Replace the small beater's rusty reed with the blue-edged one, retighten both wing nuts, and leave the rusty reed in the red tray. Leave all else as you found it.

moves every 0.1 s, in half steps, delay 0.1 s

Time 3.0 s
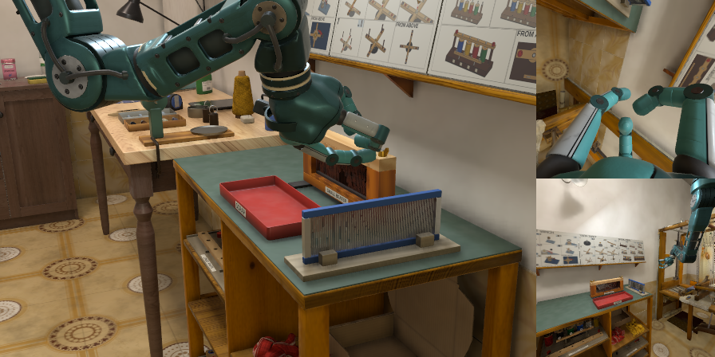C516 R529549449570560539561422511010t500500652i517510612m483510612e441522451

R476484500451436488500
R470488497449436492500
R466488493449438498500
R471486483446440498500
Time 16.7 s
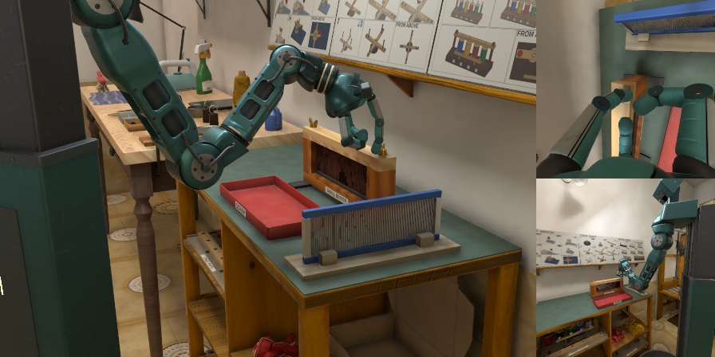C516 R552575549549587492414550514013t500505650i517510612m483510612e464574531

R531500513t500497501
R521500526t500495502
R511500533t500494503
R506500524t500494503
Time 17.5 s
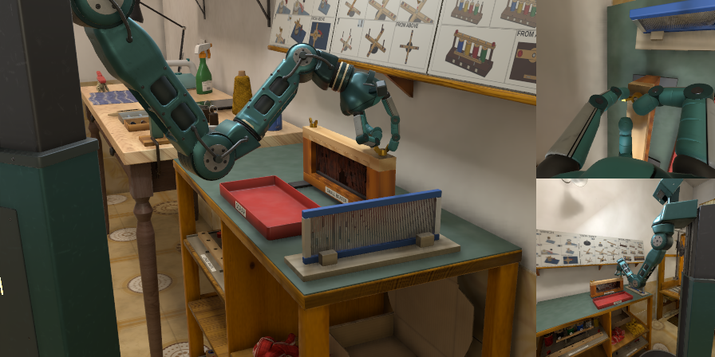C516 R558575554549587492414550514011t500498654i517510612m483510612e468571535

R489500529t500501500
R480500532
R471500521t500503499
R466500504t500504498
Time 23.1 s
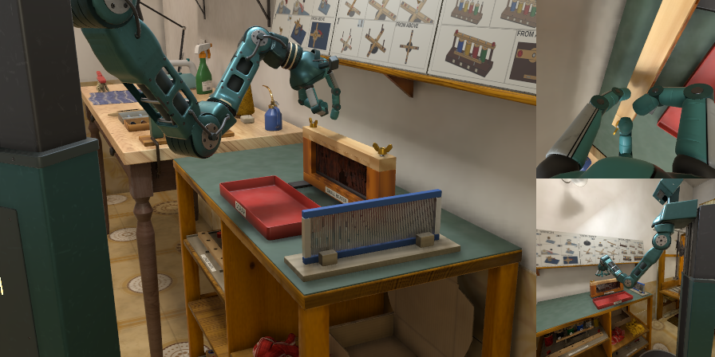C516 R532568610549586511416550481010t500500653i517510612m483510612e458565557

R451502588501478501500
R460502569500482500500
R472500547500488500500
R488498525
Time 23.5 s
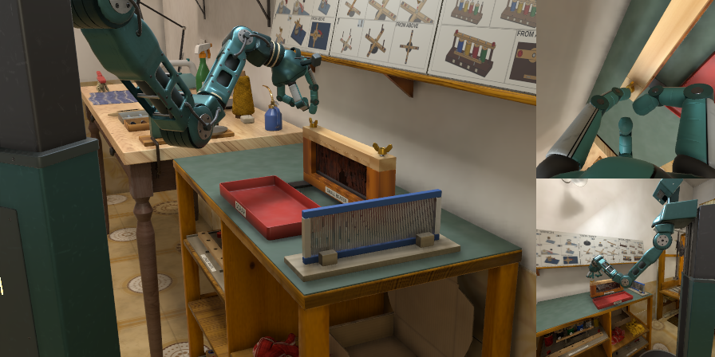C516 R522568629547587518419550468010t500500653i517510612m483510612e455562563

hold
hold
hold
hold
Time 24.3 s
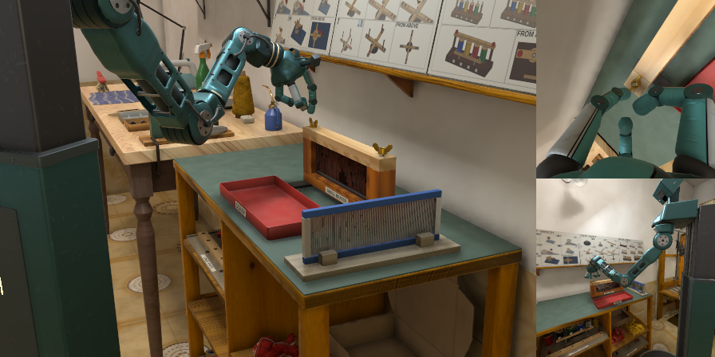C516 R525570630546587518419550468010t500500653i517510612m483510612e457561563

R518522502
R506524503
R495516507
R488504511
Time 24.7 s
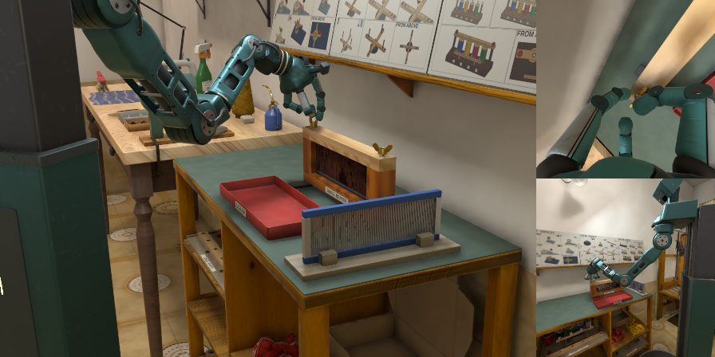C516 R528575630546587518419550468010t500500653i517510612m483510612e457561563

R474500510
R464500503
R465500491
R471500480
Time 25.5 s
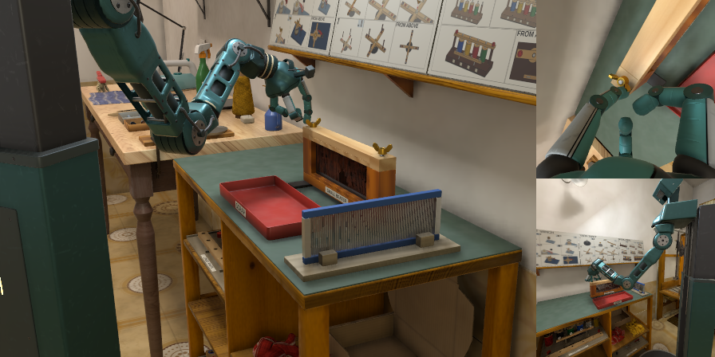C516 R520575626546587519420550468010t500500653i517510612m483510612e453567558

R535500476t500502499
R539500489
R536500507t500498501
R529500520t500497502
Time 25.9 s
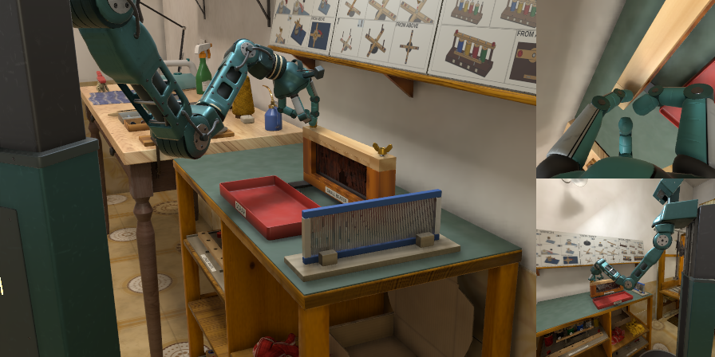C516 R527575622546587519420550468013t500505650i517510612m483510612e456566557

R517500531t500495503
R504500537
R488500538t500494503
R476500533t500496502
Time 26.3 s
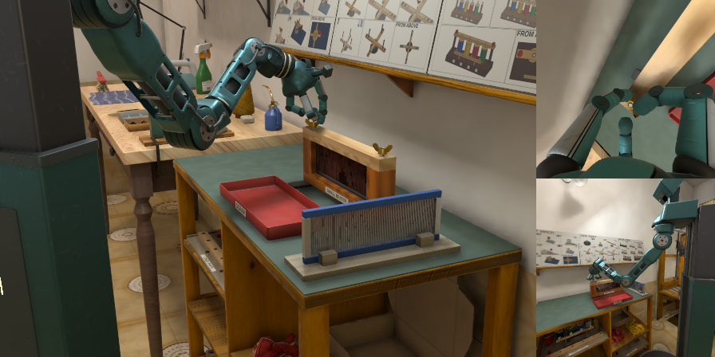C516 R529575628546587518419550468011t500502652i517510612m483510612e458562561

R468498524
R463500512
R463500495
R470500482t500503498
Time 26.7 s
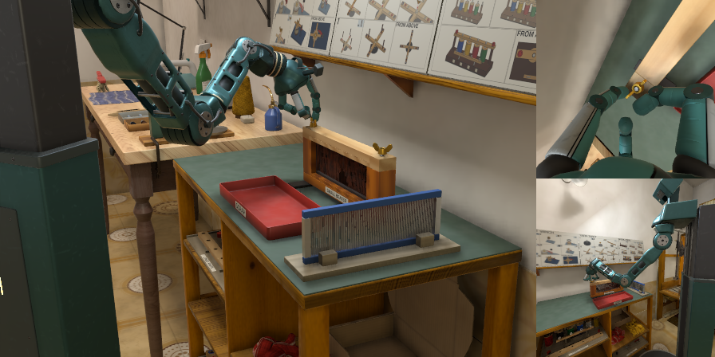C516 R523575632547586519420550468013t500496655i517510612m483510612e454563562

R483498469t500505498
R495500464t500506497
R509500462t500507497
R521500464t500505497
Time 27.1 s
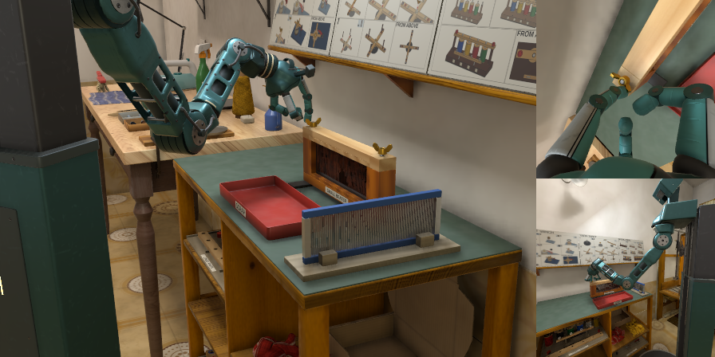C516 R520575626546586519420550468011t500498653i517510612m483510612e453567558

R534498475t500503498
R539500489
R537500505t500499501
R530502516t500497502
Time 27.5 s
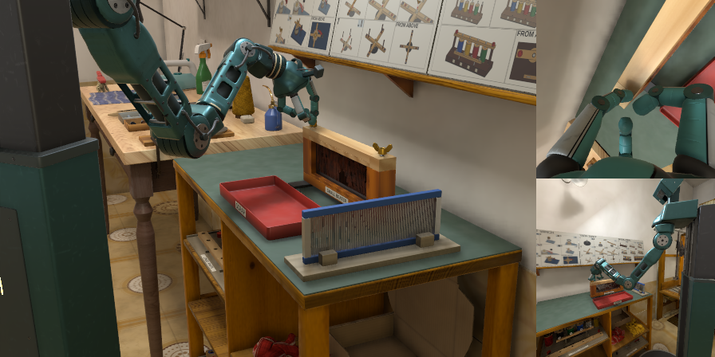C516 R526575622546587519420550468013t500505650i517510612m483510612e456566557

R518500529t500496503
R505500536t500494503
R491500538t500494503
R479500533t500494502
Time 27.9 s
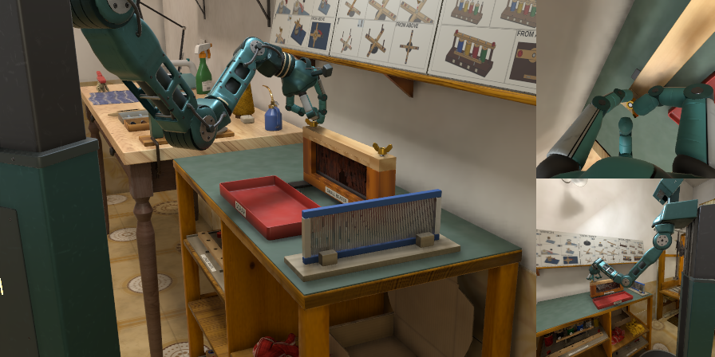C516 R530575628546587518419550468011t500502651i517510612m483510612e458562561

R469498525t500496502
R461498514
R463500498t500501500
R468500483t500503499
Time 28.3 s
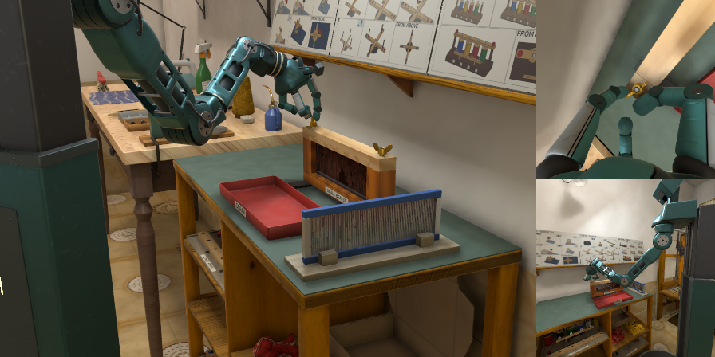C516 R523574632547586519420550468013t500495655i517510612m483510612e454563562

R483500472t500505498
R494500467t500506497
R500500476t500507496
Rt500506496
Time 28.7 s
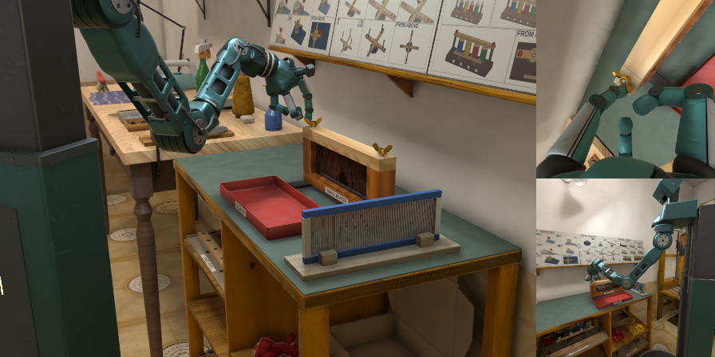C516 R520575627546587519420550468011t500498653i517510612m483510612e453566559

Rt500505497
hold
hold
R511498485t500501500
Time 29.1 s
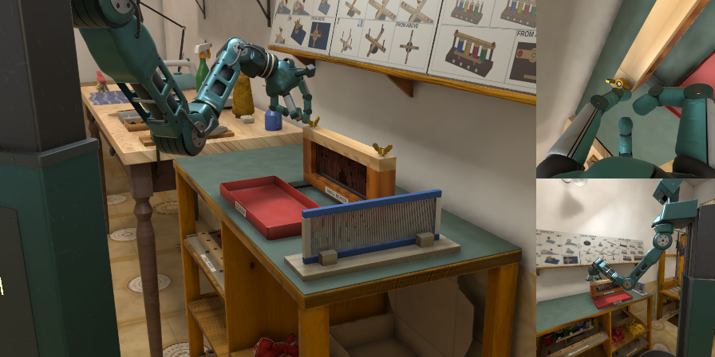C516 R520575626546587519420550468011t500502651i517510612m483510612e453566559

R518498473
R528500474t500500501
R535500485t500498501
R537500502t500497502
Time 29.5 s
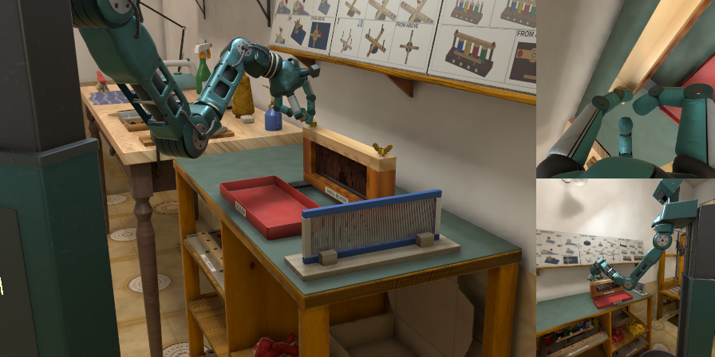C516 R524574622546587519420550468013t500504650i517510612m483510612e455567557

R532502517t500496502
R520502531t500495503
R505500536t500494503
R491498538
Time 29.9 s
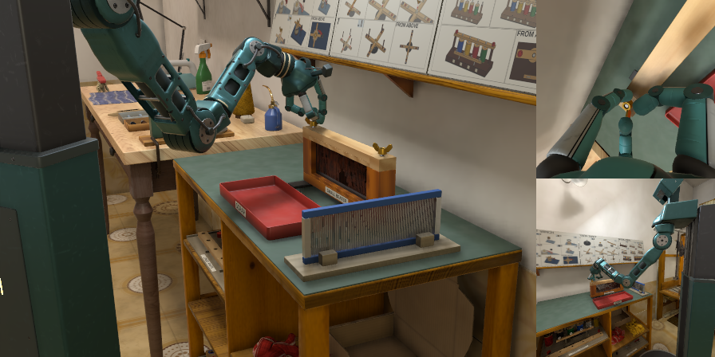C516 R530574626546587518419550468011t500502652i517510612m483510612e458563560

R480498534t500495502
R469498525
R461500514
R463500498t500501500
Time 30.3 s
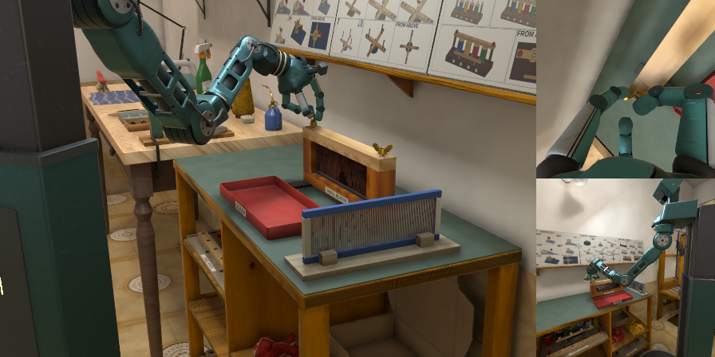C516 R526574632547587518420550468013t500496654i517510612m483510612e456562563

R468500486t500503499
R480500472t500504498
R492500464t500506497
R506500462t500507496
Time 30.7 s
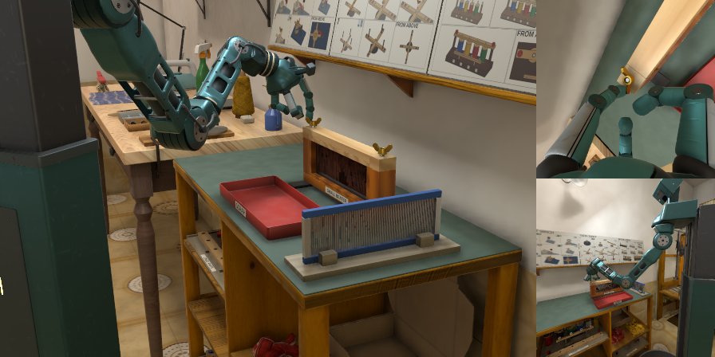C516 R520574628547586519420550468014t500494655i517510612m483510612e453566560

R520500463t500507496
R531500472t500506497
R539500483
R538500500
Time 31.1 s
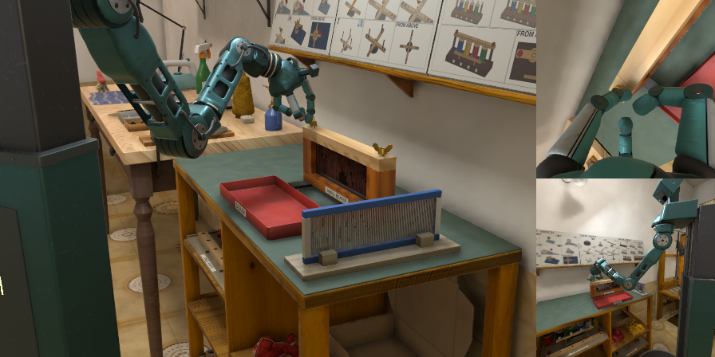C516 R524574622546587519420550468012t500504650i517510612m483510612e455567557

R533500516t500498502
R521500529t500496503
R510500534t500495503
R493500536t500495503
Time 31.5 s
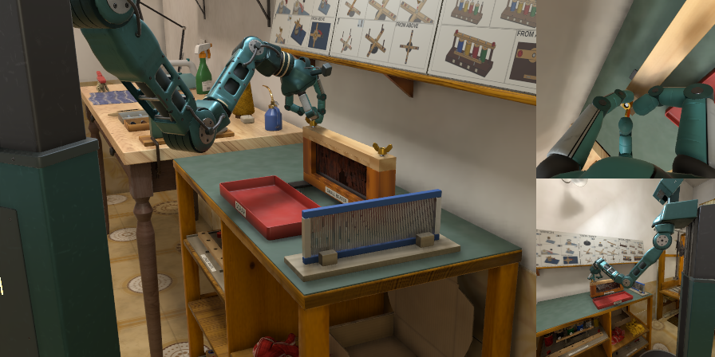C516 R530574626546587518419550468013t500505650i517510612m483510612e458563560

R480500534t500495503
R470500527t500495503
R464500517t500497501
R463500501
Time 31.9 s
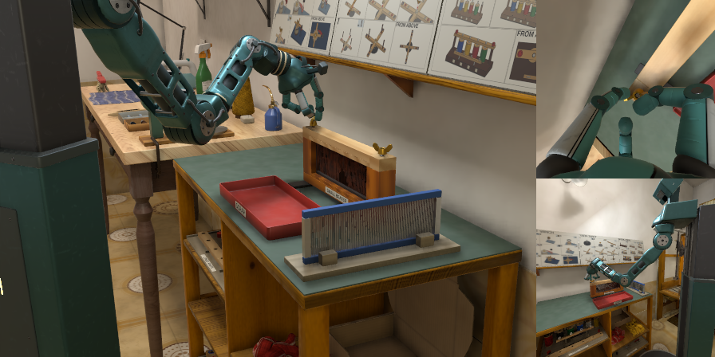C516 R525574632547587518420550468012t500496655i517510612m483510612e456562563

R467500487
R479498474t500503498
R490500466
R507500464
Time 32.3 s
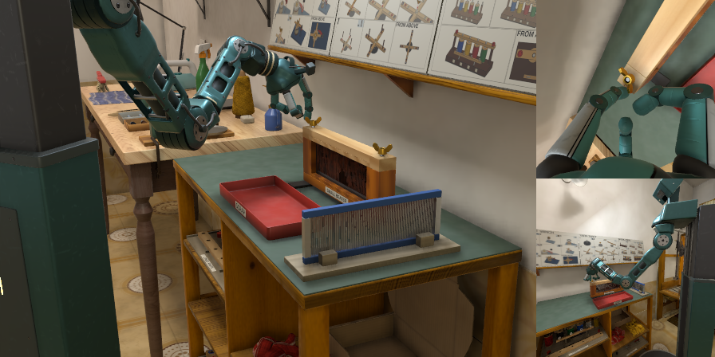C516 R520574628547586519420550468011t500498653i517510612m483510612e453565560

R519500467
R529500476t500501500
R535502487
R532500503
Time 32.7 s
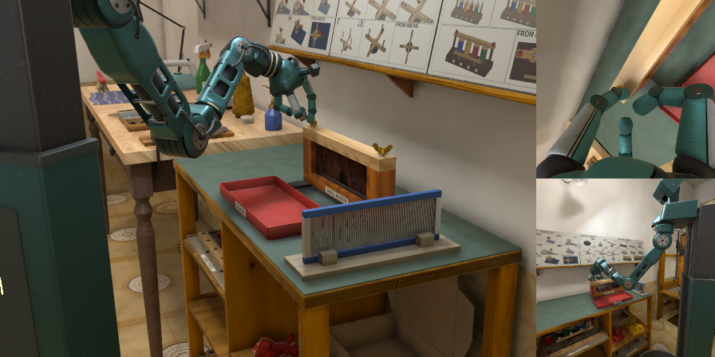C516 R524574622546587519420550468010t500500653i517510612m483510612e455566557

R523498514
R512496510
R500494500
R497482497
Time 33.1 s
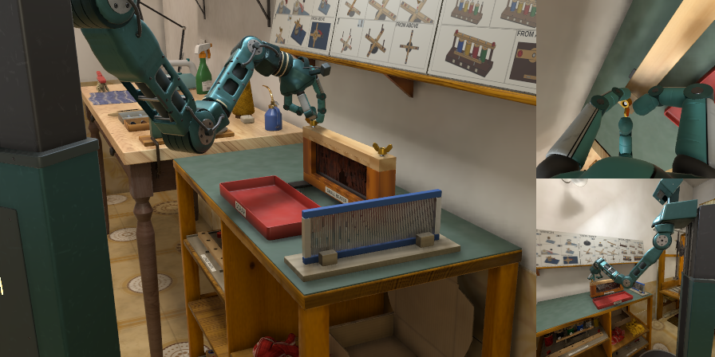C516 R528573624546587519420550468010t500500653i517510612m483510612e457565558

R497474500
R500472500
R500476500
R500484500
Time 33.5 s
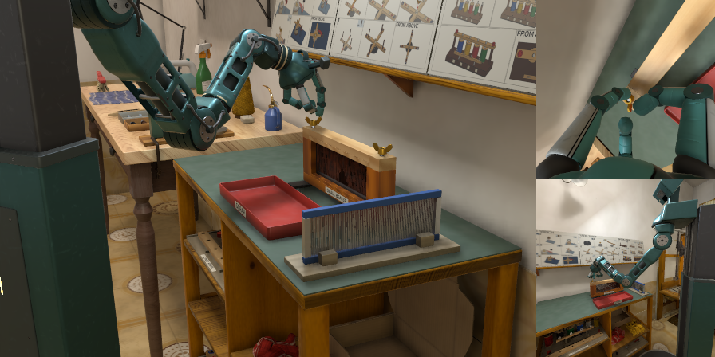C516 R528568623547587519420550468010t500500653i517510612m483510612e458563560

hold
hold
hold
Rt500496501i501500504m499500504
Rt500475507i509505522m491505522
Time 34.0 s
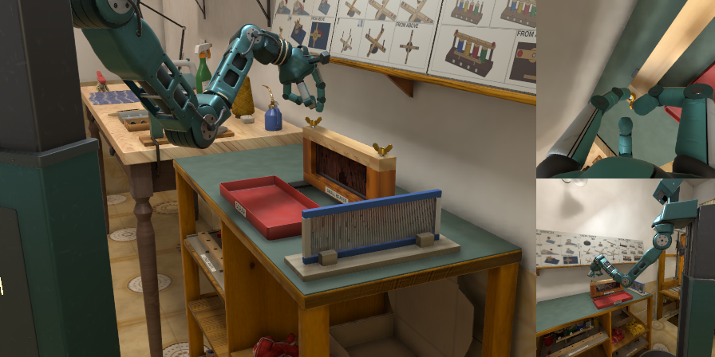C516 R528567623546587519420550468010t500500653i517510613m483510613e458563560

Rt500451508i530517538m470517538
Rt500433502i544526535m456526535
Rt500442495i547527519m453527519
Rt500460491
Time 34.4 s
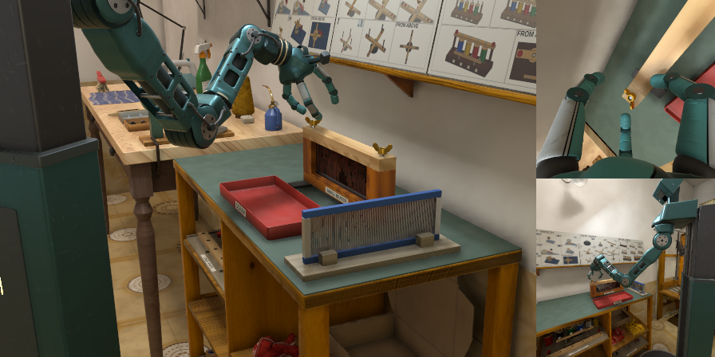C516 R528567623546587519420550468116t500435659i558533654m442533654e458563560

Rt500481494i515509499m485509499
hold
hold
R500500506495506518500t500506500i495497500m505497500
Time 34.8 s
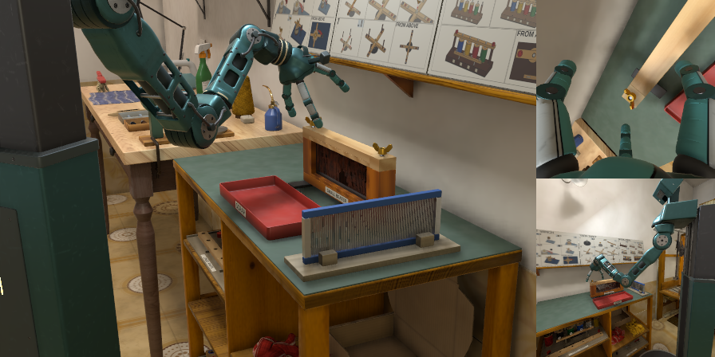C516 R528567623546587519420550468148t500416653i573542653m427542653e458563560

R498500513490514536500t500512500i490494500m510494500
R499498517486520548500t500512500i490494500m510494500
R498498515485522552500t500509499i491495499m509495499
R498496513486518548500t500506499i491495499m509495499
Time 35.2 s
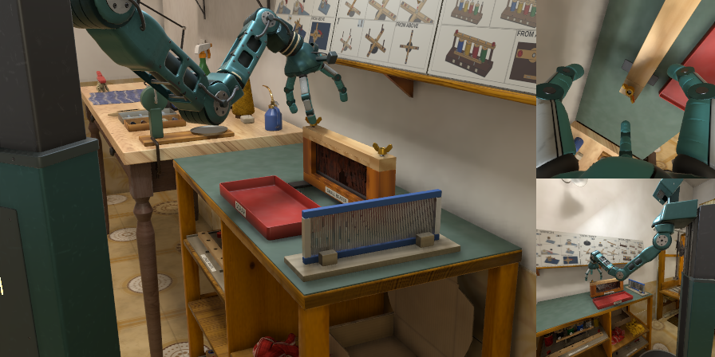C516 R527568626518598506405519477126t500429653i562536653m438536653e468547571

R497496511488514538500t500505500i490494500m510494500
R500498506493510522500t500505500i489494500m511494500
Rt500507500i489494500m511494500
Rt500508500i490494500m510494500
